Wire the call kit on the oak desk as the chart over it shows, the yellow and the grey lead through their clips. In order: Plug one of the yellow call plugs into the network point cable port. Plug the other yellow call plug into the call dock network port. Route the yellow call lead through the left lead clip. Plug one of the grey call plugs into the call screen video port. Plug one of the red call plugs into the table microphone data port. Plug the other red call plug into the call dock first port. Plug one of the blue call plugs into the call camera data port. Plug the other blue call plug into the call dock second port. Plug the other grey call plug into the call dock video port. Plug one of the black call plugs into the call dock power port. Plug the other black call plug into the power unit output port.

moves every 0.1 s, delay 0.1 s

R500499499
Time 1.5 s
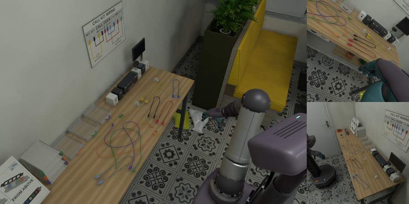C546 R594778466500600500421500561096t515488623i521606624m504606625r487607622l472604602e602660397

Rm500498500
Ri498500500m500481499r500489501l500498501
Ri496500500m500456485r500458494l502476507
Ri495500500m502445462r502437467l506446496
Rm502459456r503449447l507439468
R500500499i498500500m502482469r502476456l505461455
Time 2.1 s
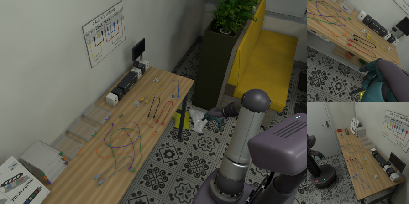C546 R594778466500600500421500561074t515488623i516605624m505548591r489543591l477550598e602660397

Rl501489465
Rm500499494r500500496l500501484
Rm500500495r500500498l500501494
Rr500501496l501500497 B501498500
B503494501
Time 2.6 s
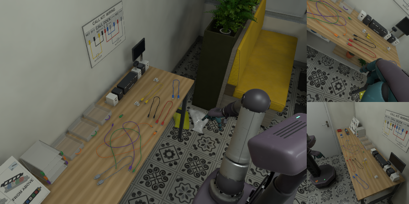C546 R594778466500600500421500561072t515488623i516605624m506544575r490539568l478539561e602660397

Rr500500498 B506488502
Rr500500499 B510482503
B513476504
B516470505
B519465506
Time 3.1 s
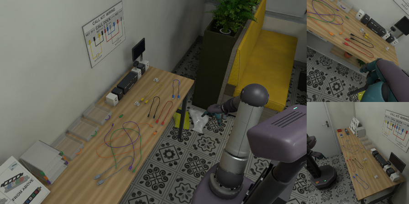C546 R594778477500600500420500560072t515488623i516605624m506544574r490540566l479539560e603660408

B522460506
B525455507
B527450508
B529446509
B531443509
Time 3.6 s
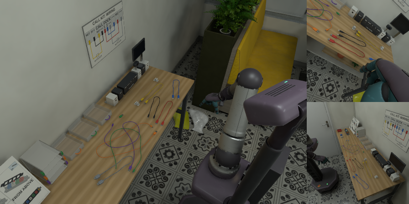C546 R594778504500600500418500558072t515488623i516605624m506544574r490540566l479539560e606660435

B533440509
B534438510
B535435510
B536434511
B537433511
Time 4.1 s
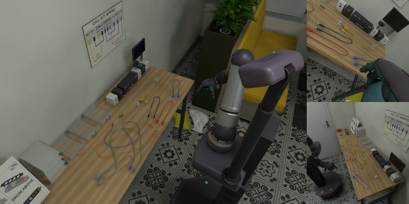C546 R594778540500600500416500555072t515488623i516605624m506544574r490540566l479539560e608660472

B537432511
B537432510
B536433510
B536435511
B535436511
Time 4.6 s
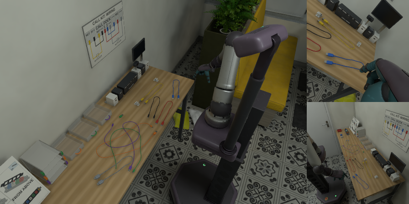C546 R592778579500600500414500551072t515488623i516605624m506544574r490540566l479539560e608660511

B534438510
B532441509
B530445509
B528449508
B526453507
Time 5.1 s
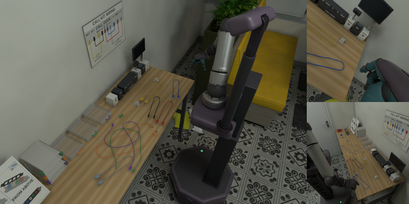C546 R589779612500600500413500549072t515488623i516605624m506544574r490540566l479539560e608660545

B523457507
B520462506
B517467505
B515473504
B512479504
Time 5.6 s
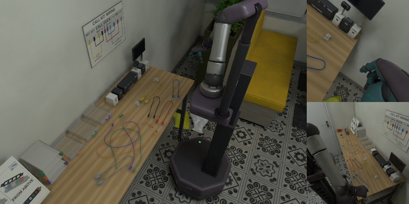C546 R587779633500600500412500547072t515488623i516605624m506544574r490540566l479539560e607660566

B508485503
B505491502
hold
hold
hold
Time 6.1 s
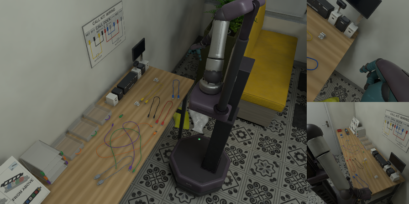C546 R586778638500600500411500546072t515488623i516605624m506544574r490540566l479539560e606660571

hold
hold
hold
R501500499500500499500
R502503499500500498500
R505506499500499495500
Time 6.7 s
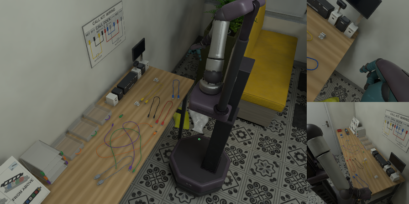C546 R586779638500600500411500546072t515488623i516605624m506544574r490540566l479539560e606660571

R508510499500498493500
R512513499500498490500e499503505
R515516501500498487500e499504506
R519518502501497484500e499504507
R522519505502496482500e497505509
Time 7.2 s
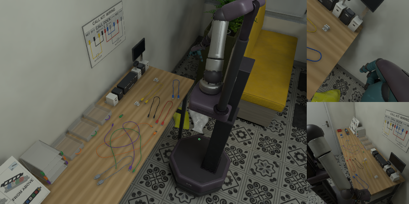C546 R591783638512599500411511544072t515488623i516605624m506544574r490540566l479539560e606661573

R524520507504495480500e495506510
R526519511505494479500e494507511
R526518515507493477500e493508512
R525516521510491476500e492508513
R523513527513489476500e491509514
